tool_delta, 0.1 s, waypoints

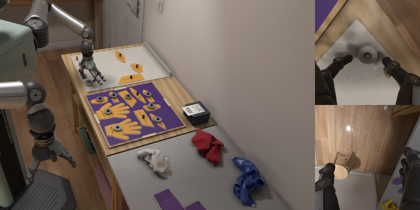R -283 858 656, 0 100 0, 75 0 66, 126, tips 0 -75 145, 23 74 147, 0 74 147, -23 74 147. L -333 1140 1607, 0 100 0, -93 0 37, 58, tips 0 39 145, 23 -103 129, 0 -37 146, -23 -101 130. Base. Camera 1197, 6 63 77, 100 -10 0

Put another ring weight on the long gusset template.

R500501501500500500500 L499498513500500499491t500495500i500501500m500505500r500499499 B500500500
